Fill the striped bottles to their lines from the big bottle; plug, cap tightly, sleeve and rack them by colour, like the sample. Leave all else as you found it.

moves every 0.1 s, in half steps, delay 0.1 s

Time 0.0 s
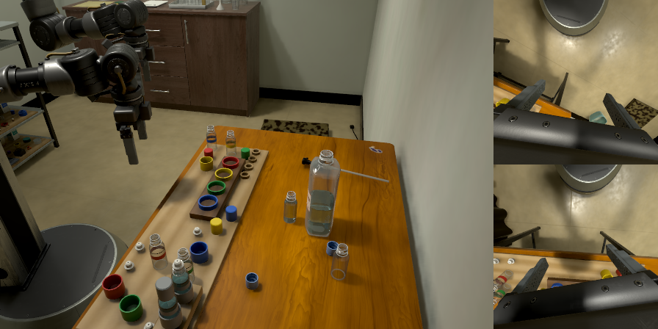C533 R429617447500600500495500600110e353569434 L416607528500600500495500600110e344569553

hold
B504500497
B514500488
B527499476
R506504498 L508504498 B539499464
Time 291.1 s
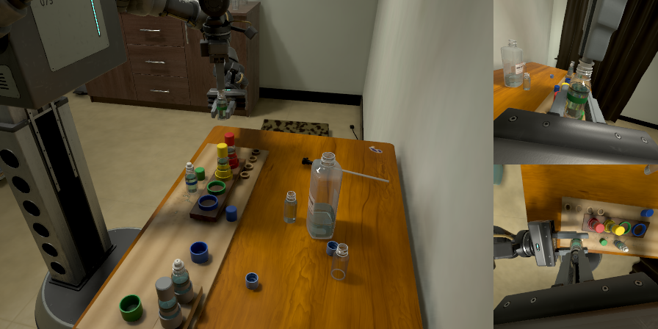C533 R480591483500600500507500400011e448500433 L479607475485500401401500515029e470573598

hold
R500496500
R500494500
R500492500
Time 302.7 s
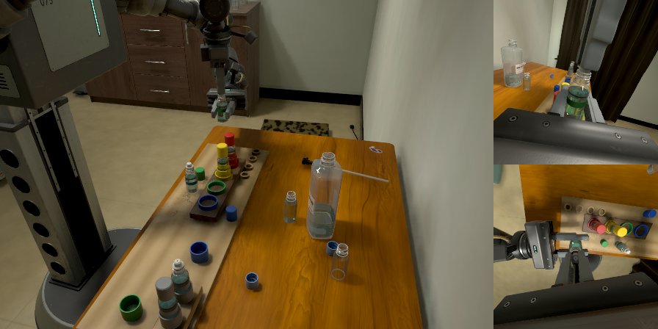C533 R480594483500600500508500400011e448501433 L479607476485500401401500515028e470573598

hold
R500486500
R500474500
R500466500
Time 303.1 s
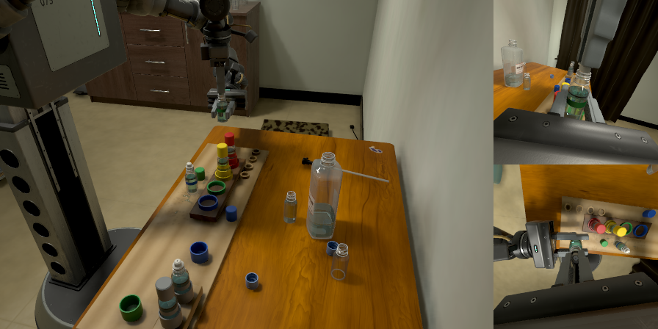C533 R480592483500600500508500400011e448501433 L479607476485500401401500515028e470573598

R498470501
R498480501
R500494500
R500512500
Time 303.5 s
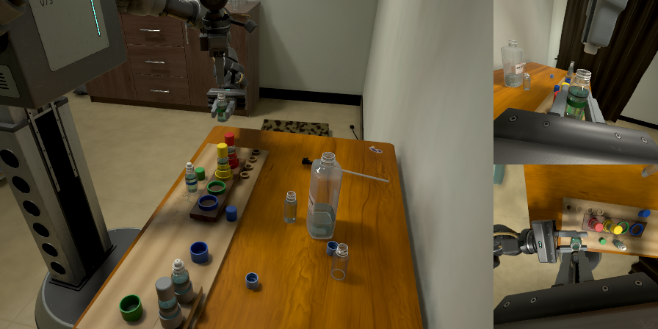C533 R480587483500600500508500400011e447497433 L479607476485500401401500515028e470573598

R500524500
R499532498
R499530498
R500526500
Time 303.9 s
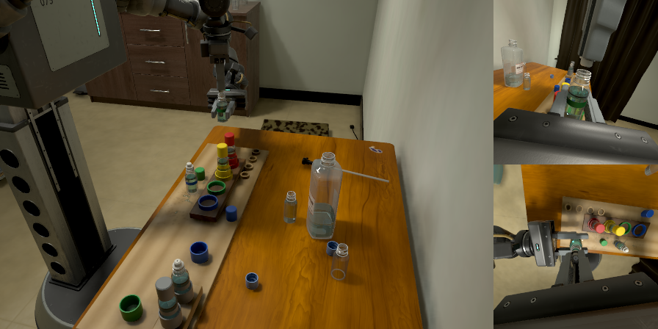C533 R480592483500600500508500400011e448500433 L479607476485500401401500515028e470573598

R500520500
R500516500
R498512501
R497510499
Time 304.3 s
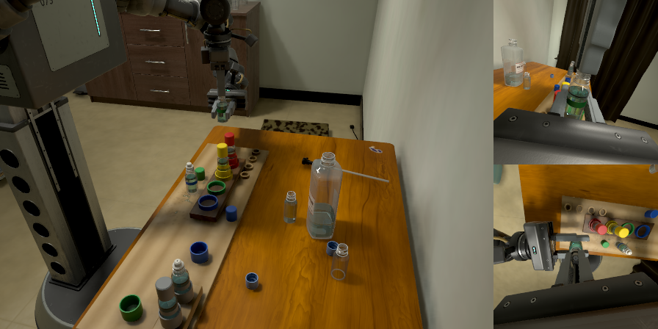C533 R480596483500600500508500400011e449503433 L479608476486500401401499514028e470573598

hold
R499502498
R500498500500500500516
hold
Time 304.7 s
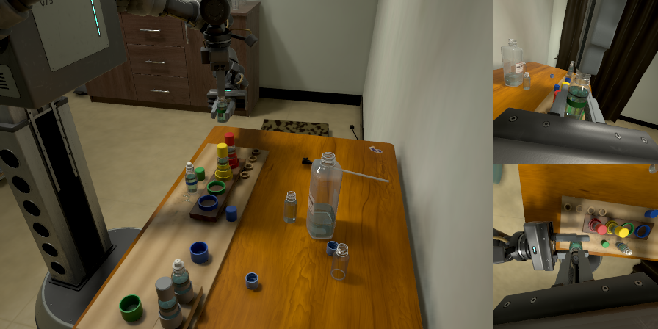C533 R480595483500600500508500400011e449503433 L479608476485500401401500515028e470574598

R498502501
hold
hold
hold
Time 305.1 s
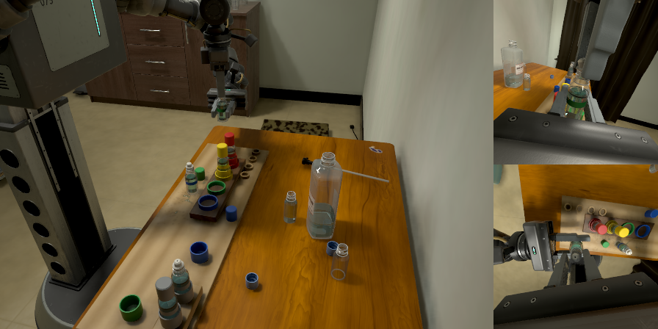C533 R480596483500600500508500400027e449503433 L479607476485500401401500515028e470573598

R500496500
R500490500
R500480500
R499466498
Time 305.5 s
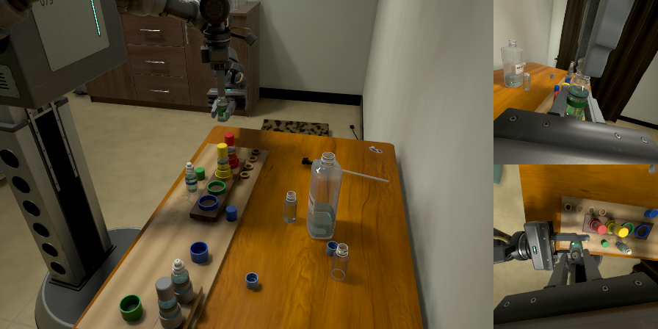C533 R480595483500600500508500400027e449502433 L479607476485500401401500515028e470573598

R499454498
R500458500
R500470500
hold
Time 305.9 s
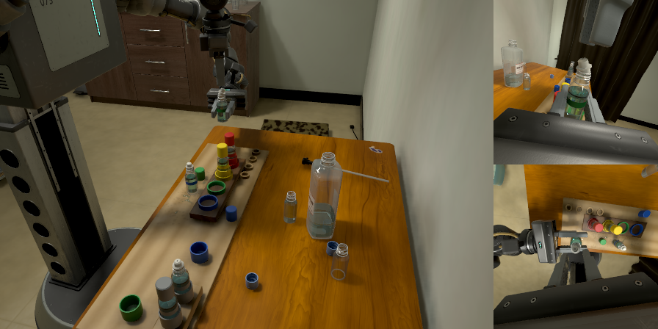C533 R480587483500600500508500400027e447498433 L479607476485500401401500515028e470573598

hold
hold
L503500501502500493500
R498504501 L507500502503500484500
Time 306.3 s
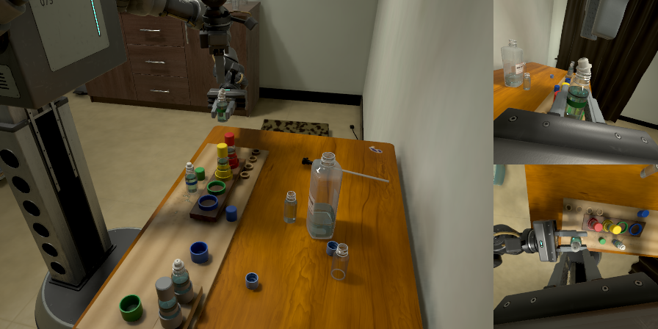C533 R480586483500600500508500400027e446497433 L479607476485500401401500515028e470573598

R498508501 L511500502503500475500
R500512500 L513500501505500468500e513478500
R501512497e501502502 L513500501506500466500
R499512498 L515498501506502464500
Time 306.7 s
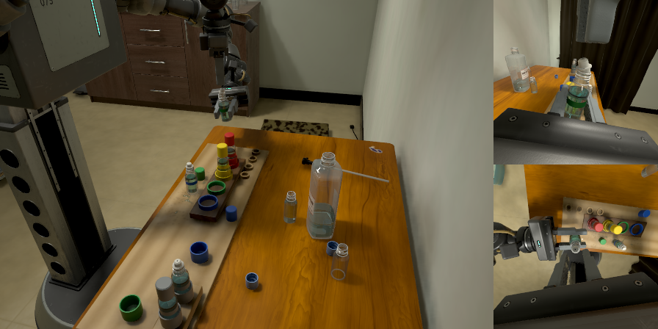C533 R480587483500600500508500400027e447498433 L481607476486506401403517515028e471571598

R499510498 L513498501506502466500
R498510501 L511498502506500470500
R500506500 L509498501505500479500
R500504500 L507498502501500487500
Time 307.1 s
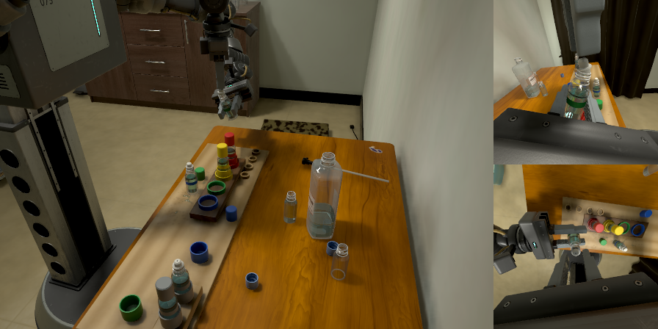C533 R480590483500600500508500400027e447498433 L484607476487512402409538516028e473567598

hold
hold
hold
hold
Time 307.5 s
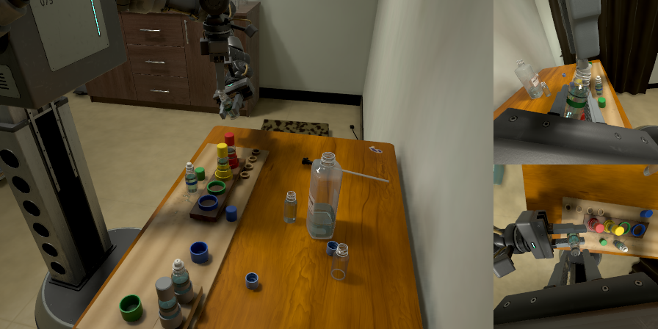C533 R480590483500600500508500400027e447499433 L484607477488513402411542517028e473566598

hold
hold
hold
hold
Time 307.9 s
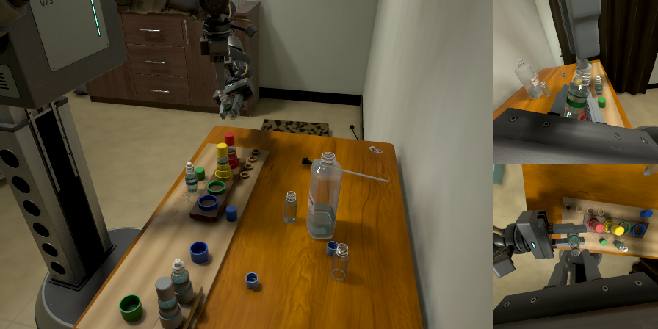C533 R480590483500600500508500400027e447499433 L484607477488513402411541517028e473566598

R500506500
R500512500
R500514500
R500510500
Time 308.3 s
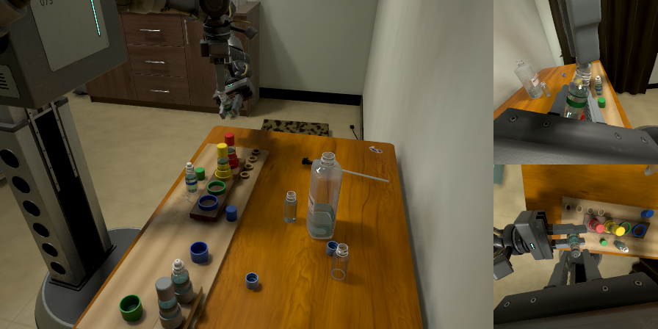C533 R480591483500600500508500400027e448499433 L484607477488513402411541517028e473566598

R498506501
R497504499
hold
hold
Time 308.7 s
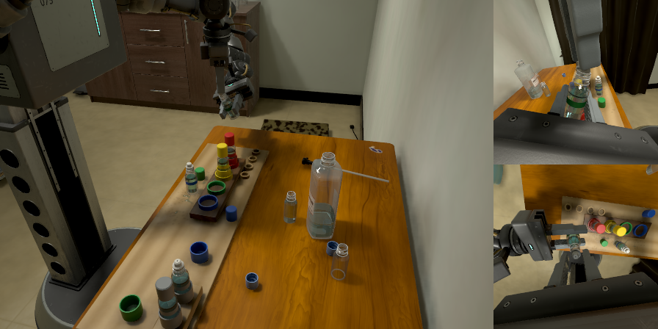C533 R480593483500600500508500400027e448500433 L484607477488513402411541517028e473566598

hold
R500500500500500500480
hold
hold
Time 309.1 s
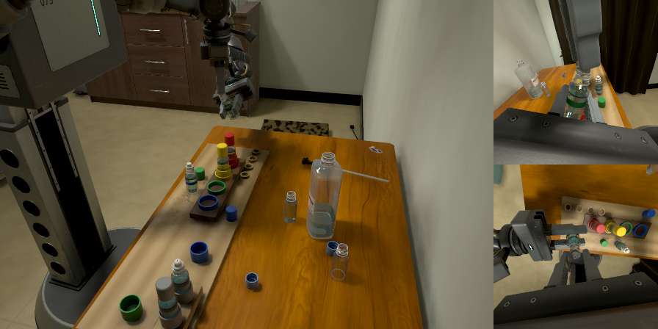C533 R480593483500600500508500400023e448500433 L484607477488513402411541517028e473566598

hold
hold
hold
R500498500500500500496
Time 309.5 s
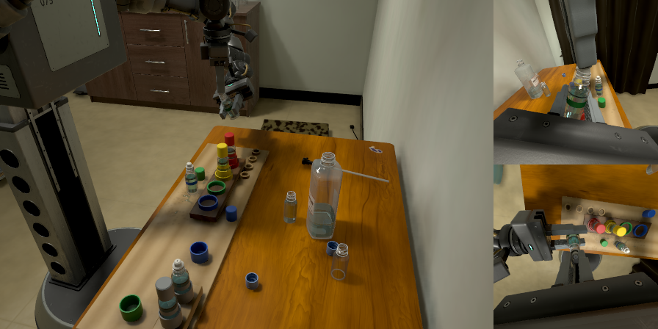C533 R480593483500600500508500400011e448500433 L484607477488513402411541517028e473566598

R500494500
R500490500 L497500499501500502500
R500488500 L496502500500500506500
R500486500 L493506498499500515500
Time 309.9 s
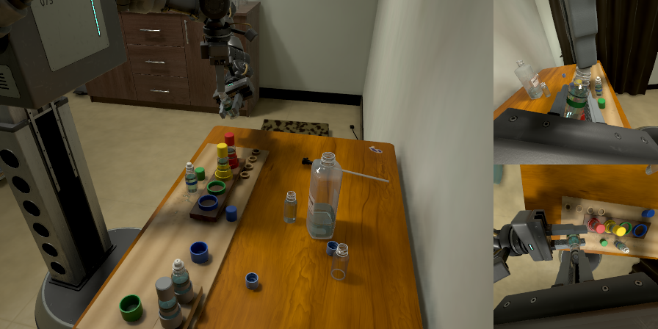C533 R480592483500600500508500400011e448500433 L484606476488513402410540517028e473566598

R500484500 L489508498497500527500
R500484500 L487508499496498534500
R500490500 L484502497494498536500
L484500497494500534500
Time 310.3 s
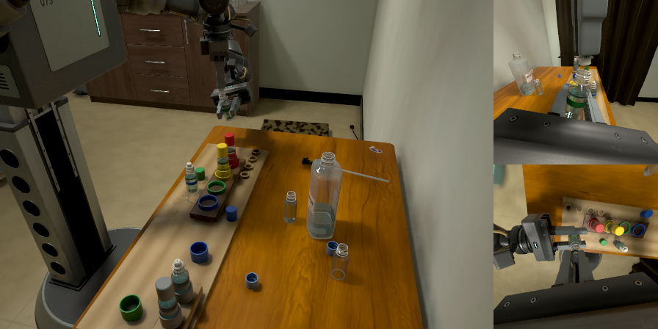C533 R480590483500600500508500400011e447499433 L482607476486508401404523515028e472568598

L484500497493500533500
R499500498 L487498499495500527500
L490498497497500520500
L495498498498500511500
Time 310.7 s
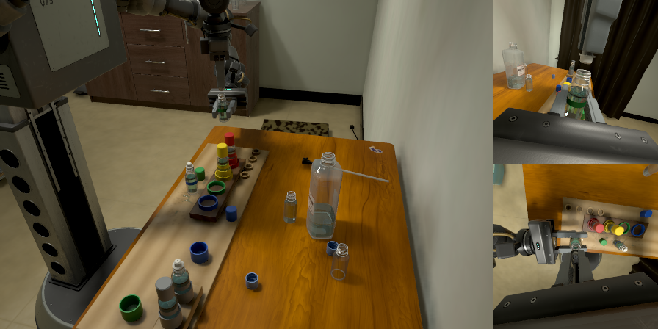C533 R480589483500600500508500400011e447498433 L479607476485501401401503515028e471572598

hold
hold
hold
hold
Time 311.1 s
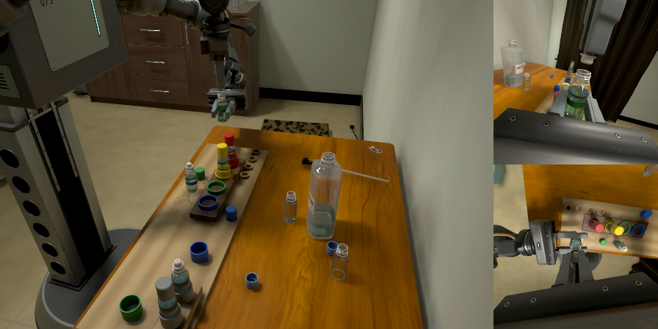C533 R480589483500600500508500400011e447498433 L479607476485500401401500515028e470573598

R498506501
R498510501
R498514501
R500516500
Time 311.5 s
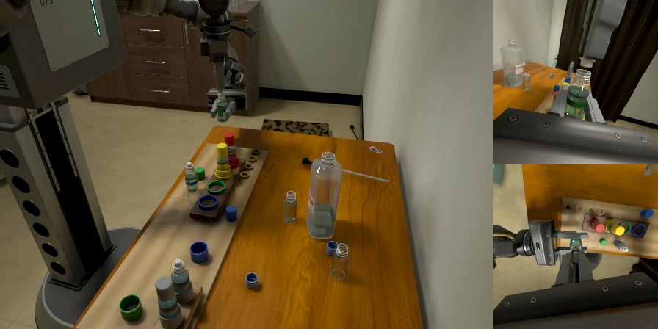C533 R480590483500600500508500400011e447499433 L479607476485500401401500515028e470573598

R500518500
R500516500
R500514500
R500510500
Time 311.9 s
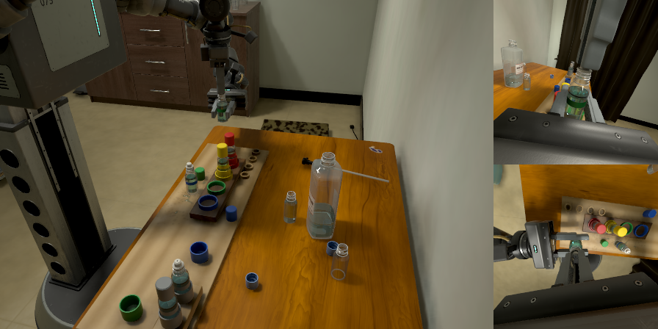C533 R480594483500600500508500400011e448501434 L479607476485500401401500515028e470573598

hold
hold
R498500501
R498496501
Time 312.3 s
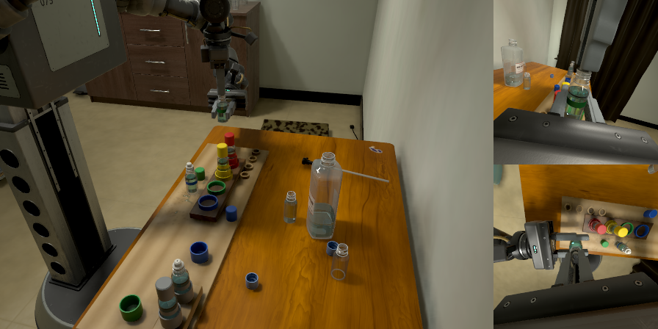C533 R480595483500600500508500400011e448502434 L479608476485500401401500515028e470573598

hold
R500498500500500500516
hold
hold
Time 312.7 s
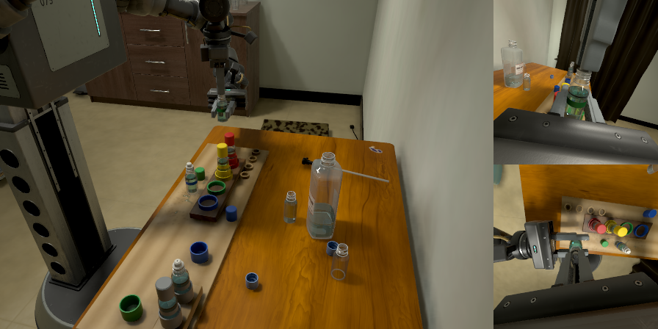C533 R480594483500600500508500400011e448501434 L479607476485500401401500515028e470573598

hold
hold
hold
hold
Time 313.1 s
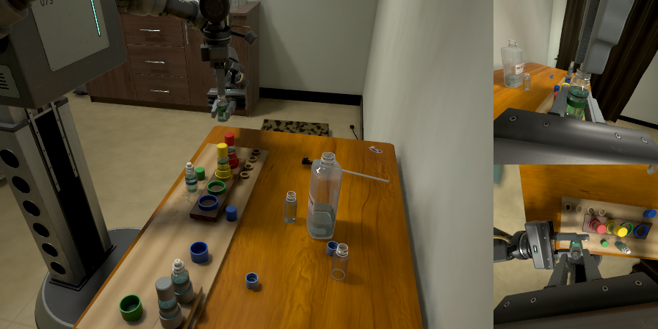C533 R480594483500600500508500400027e448501434 L479607476485500401401500515028e470573598

R499494498
R499486498
R500476500
R498472501
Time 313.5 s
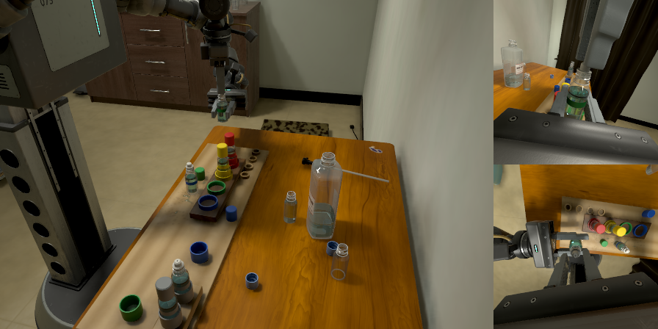C533 R480592483500600500508500400027e448501433 L479607476485500401401500515028e470573598

R498474501
R499482498
R500490500
R500496500
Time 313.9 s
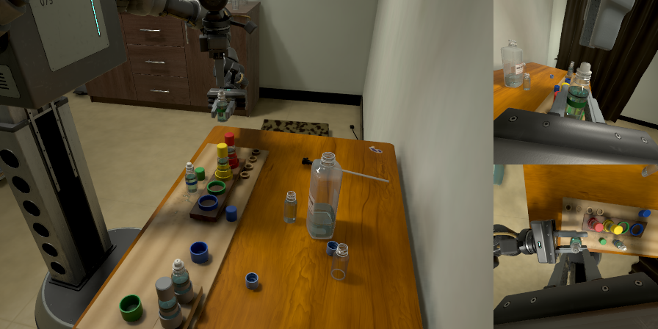C533 R480588483500600500508500400027e447498433 L479607476485500401401500515028e470573598

hold
hold
R497492493500498500500
R494484483500496500500
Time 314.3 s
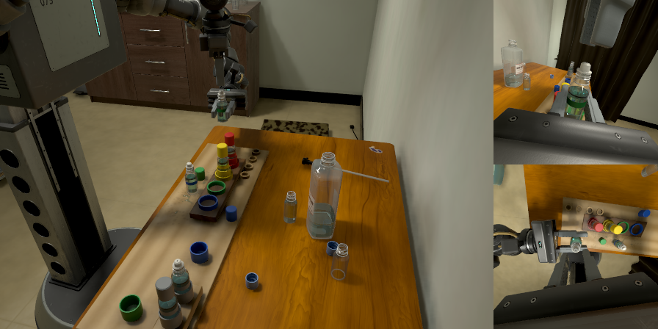C533 R480587483500600500508500400027e447497433 L479607476485500401401500515028e470573598

R484484463500492500500
R473494446500488500500
R467518429500486500500
R464542422500486500500
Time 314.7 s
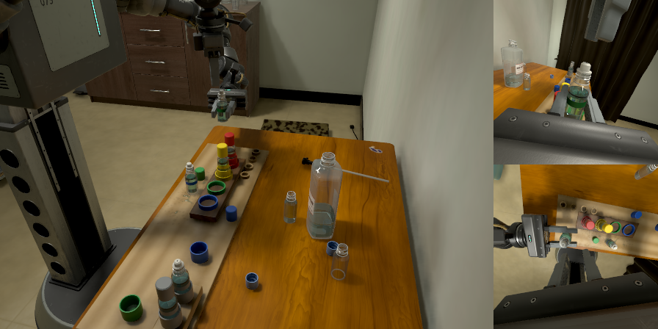C533 R476585476500600500514500401027e446494426 L479607476485500401401500515028e470573598

R463560420501486502500e507520423
R464568422501484502500e507526427
R465570423500484500500e506530431
R463570424500484500500
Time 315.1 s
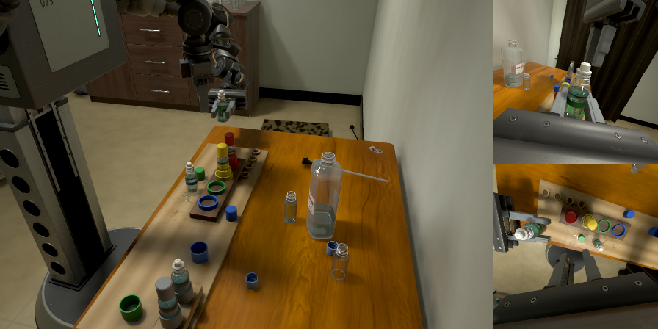C533 R469598460500600500525500403027e447498410 L479607476485500401401500515028e470573598

R465570423500486500500
R467570429500486500500
R474564441500488500500
R480554458500490500500
